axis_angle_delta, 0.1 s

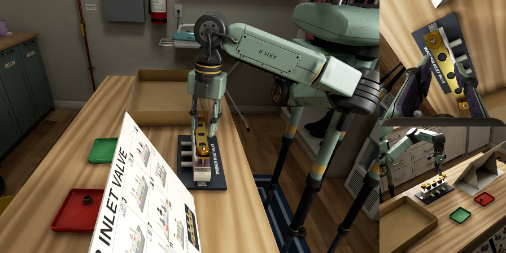R 573 280 1043, 0 1 -100, 91 -41 -1, 40. Base. Camera 638 844 1383, -4 -85 -52, -100 2 4

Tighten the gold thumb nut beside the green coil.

position: 0.0 -2.8 0.1; rotation: -0.01 -0.01 1.00 27.4
base: 0.0 0.0 0.0
